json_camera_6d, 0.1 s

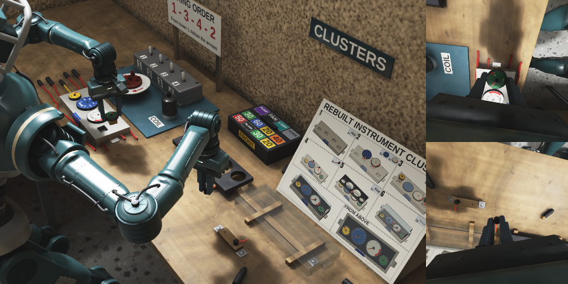R -18 120 1378, 1 79 61, -85 -31 42, 12. L -322 -89 1658, 0 80 60, -89 27 -37, 42. Base. Camera 1049, 0 -79 -61
{"right": {"position": [-0.018, 0.120, 1.378], "rotation": [-0.521, 0.524, -0.674, -0.854, -0.314, 0.416], "gripper": 0.012}, "left": {"position": [-0.322, -0.089, 1.658], "rotation": [0.456, 0.540, -0.708, -0.890, 0.273, -0.365], "gripper": 0.042}, "base": [0.000, 0.000, 0.000]}

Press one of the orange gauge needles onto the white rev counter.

{"right": {"position": [-0.055, 0.092, 1.415], "rotation": [-0.521, 0.525, -0.673, -0.854, -0.320, 0.412], "gripper": 0.000}, "left": {"position": [-0.358, -0.084, 1.687], "rotation": [0.542, 0.513, -0.666, -0.840, 0.320, -0.437], "gripper": 0.031}, "base": [0.000, 0.000, 0.000]}
